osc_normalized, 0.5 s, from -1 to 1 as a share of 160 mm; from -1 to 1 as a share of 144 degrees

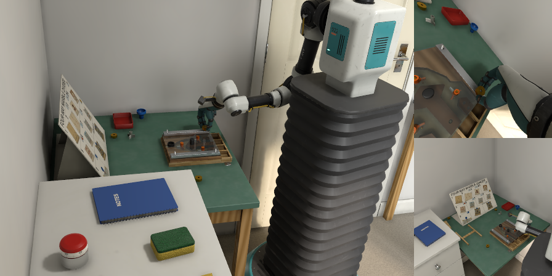R 320 -390 63, 1 1 -100, 9 -100 -1, 18, tips 15 30 124, 23 64 125, 6 61 124, -10 43 56, -22 42 51. Base. Camera 1178 1113 978, -44 -76 -49, -88 47 6

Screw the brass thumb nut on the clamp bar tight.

[0.005, -0.002, 0.001, -0.001, 0.000, -0.221, 0.95, -0.003, -0.041, 0.014, 0.007, 0.021, 0.009, -0.002, 0.018, 0.007, 0.000, 0.000, 0.000, 0.000, 0.000, 0.000, 0.000, 0.000, 0.000]
